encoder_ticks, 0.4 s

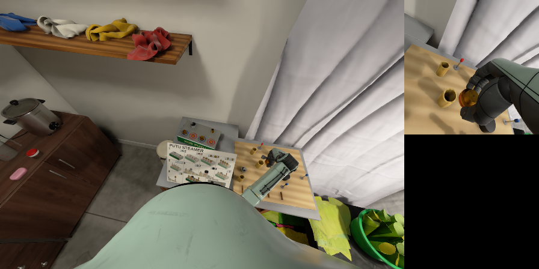R joints 57 19 81 15 -68 -25, 471 -458 922, -1 0 -100, 84 -55 0, 41, tips 20 25 149, 31 85 150, 8 85 150, -13 51 68. Torso joints 774. Base. Camera 103 29 1747, 60 -6 -80, -7 -100 2
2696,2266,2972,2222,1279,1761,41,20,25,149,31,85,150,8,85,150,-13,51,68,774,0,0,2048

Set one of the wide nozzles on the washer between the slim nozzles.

2604,2281,2960,2279,1257,1675,27,21,43,145,30,77,149,8,76,147,-13,51,67,774,0,0,2048
